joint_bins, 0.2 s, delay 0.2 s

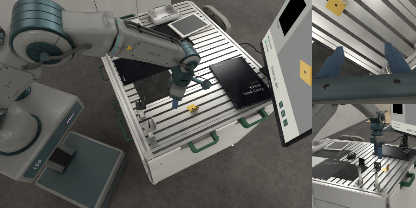R joints -28 49 12 75 -11 57 44, 570 351 138, -1 -1 -100, -5 -100 1, 66. Torso joints 554. Camera 633 -35 723, -20 48 -85, 94 35 -2

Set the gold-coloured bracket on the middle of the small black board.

124 147 121 98 134 137 150 154 128
